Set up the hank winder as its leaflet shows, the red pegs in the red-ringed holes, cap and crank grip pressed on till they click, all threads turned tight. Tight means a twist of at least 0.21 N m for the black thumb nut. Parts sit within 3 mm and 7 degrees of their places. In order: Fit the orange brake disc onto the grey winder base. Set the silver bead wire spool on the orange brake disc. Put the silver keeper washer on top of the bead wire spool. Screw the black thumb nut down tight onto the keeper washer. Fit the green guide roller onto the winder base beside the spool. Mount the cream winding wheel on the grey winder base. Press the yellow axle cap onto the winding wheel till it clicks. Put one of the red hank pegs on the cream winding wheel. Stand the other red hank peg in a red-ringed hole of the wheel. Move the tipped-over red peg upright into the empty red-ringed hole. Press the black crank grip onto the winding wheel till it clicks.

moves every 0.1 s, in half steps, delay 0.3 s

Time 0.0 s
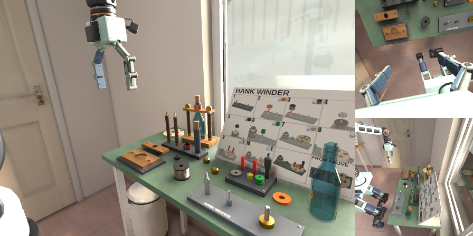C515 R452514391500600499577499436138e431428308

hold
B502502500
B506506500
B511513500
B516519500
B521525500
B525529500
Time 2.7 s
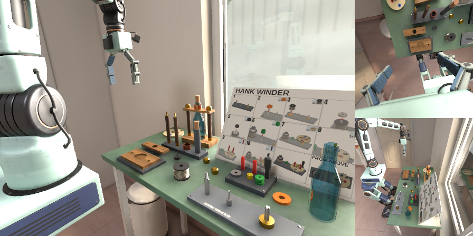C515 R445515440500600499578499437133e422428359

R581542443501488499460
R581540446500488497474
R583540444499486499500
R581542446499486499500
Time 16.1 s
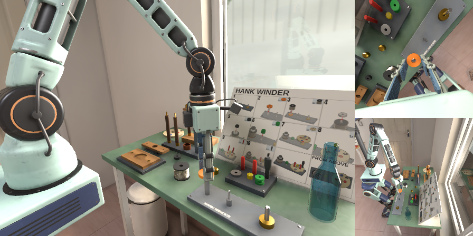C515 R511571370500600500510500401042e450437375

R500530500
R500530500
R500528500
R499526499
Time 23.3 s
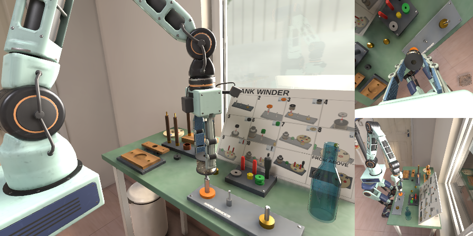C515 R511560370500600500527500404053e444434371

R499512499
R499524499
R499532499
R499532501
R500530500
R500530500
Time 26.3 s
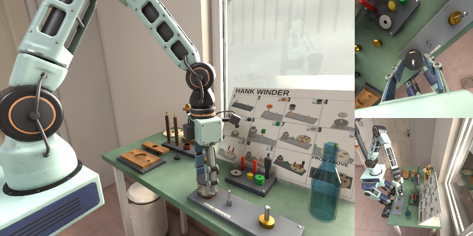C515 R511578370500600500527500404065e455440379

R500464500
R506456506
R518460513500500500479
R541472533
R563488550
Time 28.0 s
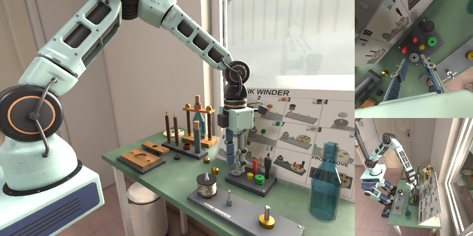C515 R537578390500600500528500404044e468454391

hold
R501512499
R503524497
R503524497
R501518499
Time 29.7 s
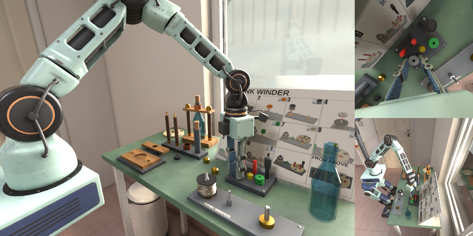C515 R538584390500600500527500404033e471457392

R499488499
R496476490500498500500
R488468470500490500500
R479466447500482500500
R468460433500474500500
R454456430499468501500
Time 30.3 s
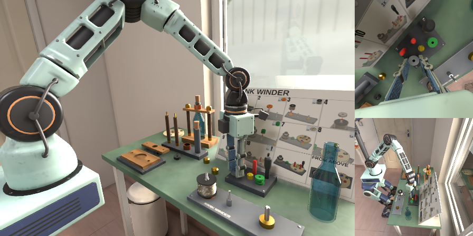C515 R537581389500600500528500404033e469456391

R438454443499466501500
R428456461499466501500
R424460476499470501500
R428466489499476501500
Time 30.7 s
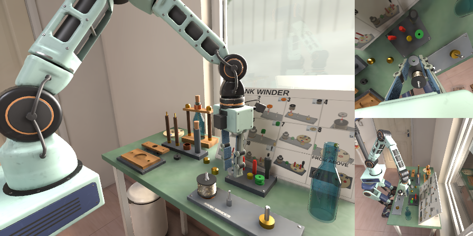C515 R530573376501600500545500411033e463446381

R451482495499486501500
R473496498497494503500
R490506501
R497508500
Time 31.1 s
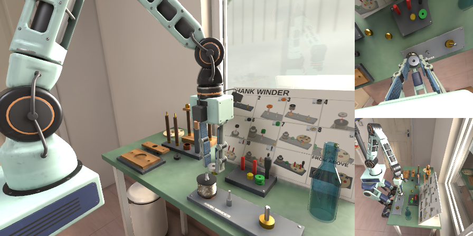C515 R514564370501600501564500423033e449435370

R500508500
R500508500
hold
R500500500501500499500
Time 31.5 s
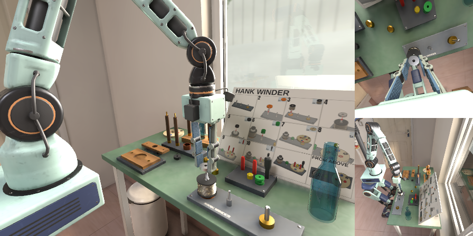C515 R511565369500600499566500425033e447434370

hold
hold
hold
R500502500
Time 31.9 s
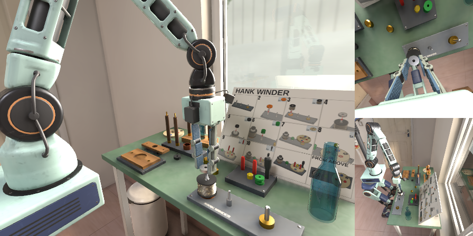C515 R511566369500600500566500425033e448434370

R501504499
R503506500
R501506501
R501508501
R500508500
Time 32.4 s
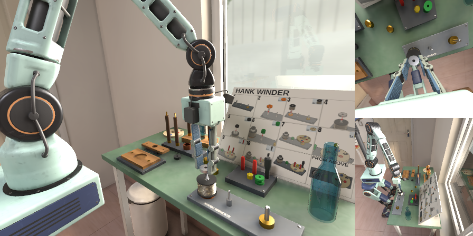C515 R511566369500600500566500424033e449435370

R500510500
R500510500
R500512500
R499512499
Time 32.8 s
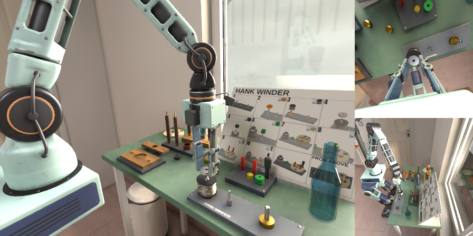C515 R511568370500600500566500424033e449435371

R500510500
R500510500
R500510500
R500510500
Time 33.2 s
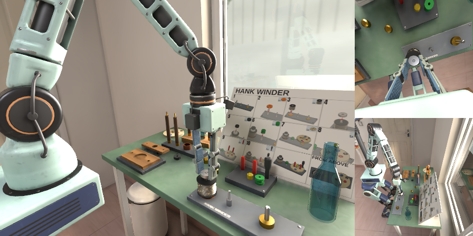C515 R511570369500600500566500425033e451436371

R500508500
hold
R500504500
hold
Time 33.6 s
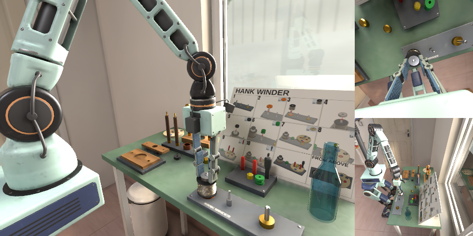C515 R511572369500600500566500425033e453437372

hold
R500500500
hold
hold
hold
R500500500500500500510
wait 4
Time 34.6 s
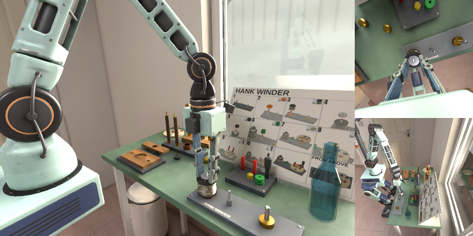C515 R511572370500600500566500425034e453437372

hold
R500482500
R497464506
R488460528500496500500
R481470555499492501503
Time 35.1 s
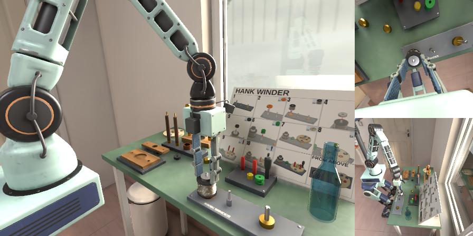C515 R511572370500600500566500425043e453437372

R472484580499486501500
R466496597500482500500
R462500604500480500500
R459500607501478501500
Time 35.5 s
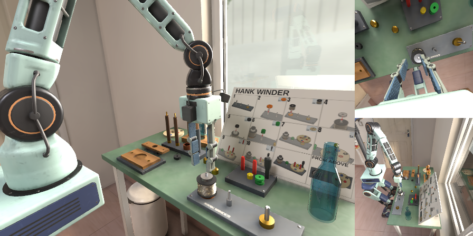C515 R509565375500600500568500426045e446434371

R459500604501478501500
R461502603501478501500
R462508604501478501500
R463518600503478500500
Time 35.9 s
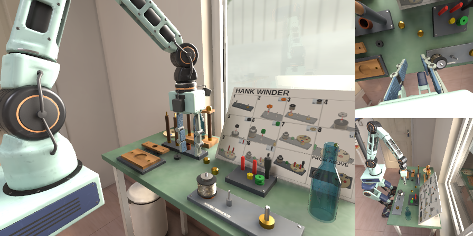C515 R501565397500600499578500437046e442434376

R468540587503480500500
R474558570501484499500
R485562542500490500500e512532552
R493552518501494501500e514526537
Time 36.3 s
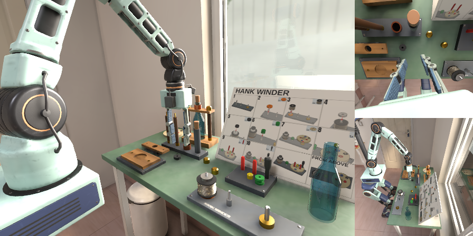C515 R493566420500600499587500451046e440437384

R500534503503498500500
R501516499
R500506500
R499502499
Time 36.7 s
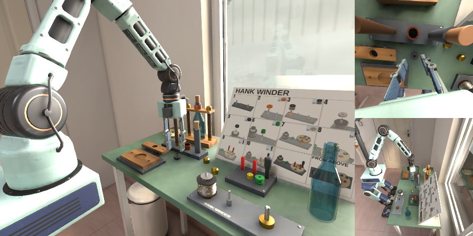C515 R489579430500600499591500459046e442444395

hold
hold
hold
R504512499
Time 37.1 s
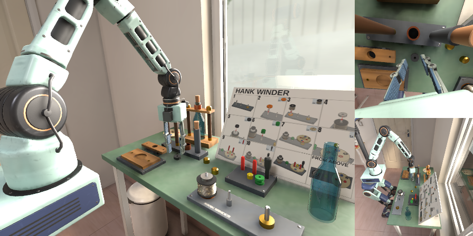C515 R489581430500600500591500459046e443445396

R506526497
R504530499
R501522499
R500514500
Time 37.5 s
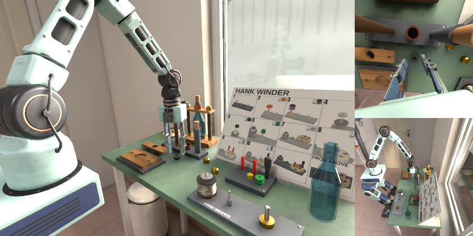C515 R490583430500600500591500459046e444445396

R500508500
hold
hold
R500500500500500500477
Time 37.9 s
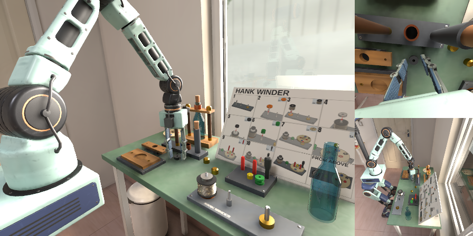C515 R490587430500600500591500459046e446448399

hold
hold
hold
hold
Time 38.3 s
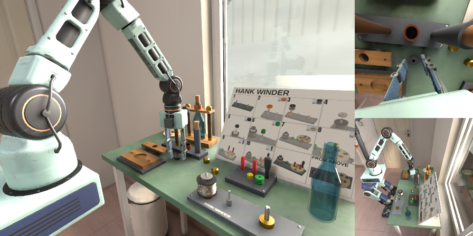C515 R490587430500600500591500459040e446448399

hold
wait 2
R500488497
R504478490
R512472469500496500500
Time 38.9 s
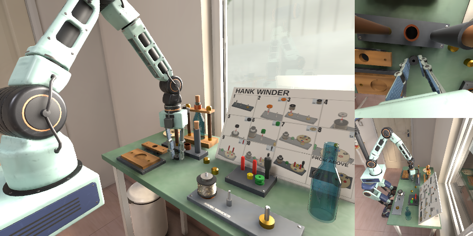C515 R490587430500600500591500459028e446448399

R521472444500494500500
R529468421500490500500
R532466410500488500500
R535464404499486501500
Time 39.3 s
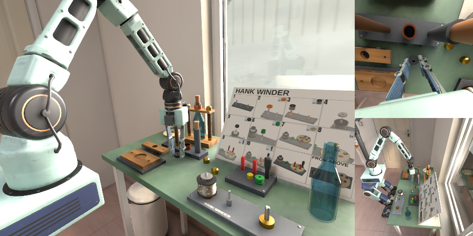C515 R491583427500600500592500460028e446445395

R537464403497484500500
R535466404497484500500
R535464404499484499500
R534464403499484499500
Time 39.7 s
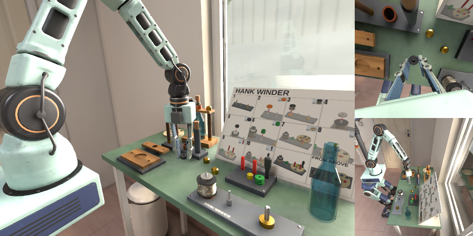C515 R498576408500600501595500468028e448439382

R535466404499484499500
R532470413499488501500
R528474425499492501500
R520486449497494500500
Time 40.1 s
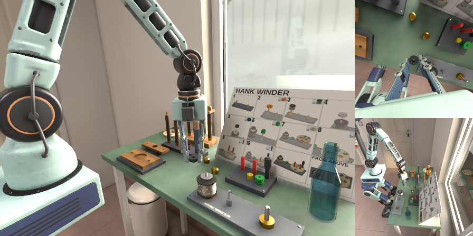C515 R505568387500600501598500480028e447434370

R510498473
R504506490
R500508497
R500508500
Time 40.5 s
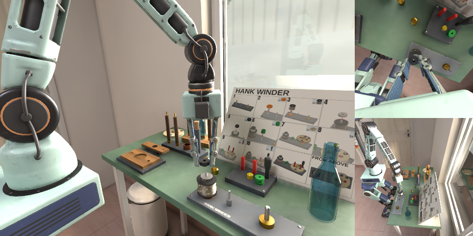C515 R511563371499600500599501488028e448433363

R500508500
hold
hold
hold
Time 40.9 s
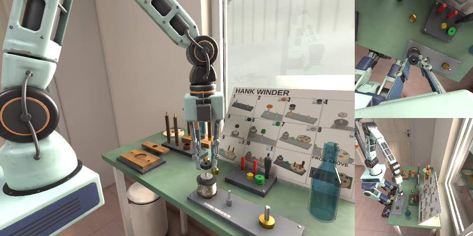C515 R511564369500600499599500488028e449433364

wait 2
R500506500
R499512499
R499510499
hold
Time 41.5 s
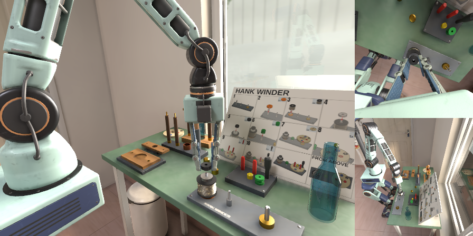C515 R511565369500600499599500488028e449433364

hold
hold
hold
R501500499
R501502499
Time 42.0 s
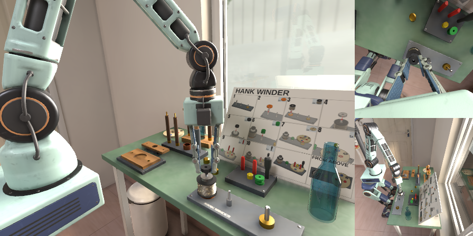C515 R511567369500600499599500488028e450434364

R501506499
R501508499
R500508500
R500508500
R500508500
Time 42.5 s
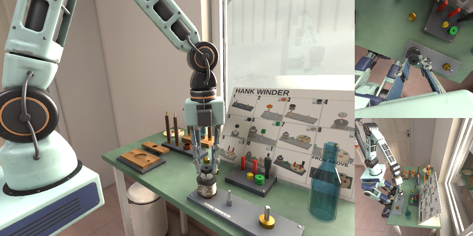C515 R511568369500600499599500488028e451434365

R500508500
R500510500
R500500500
hold
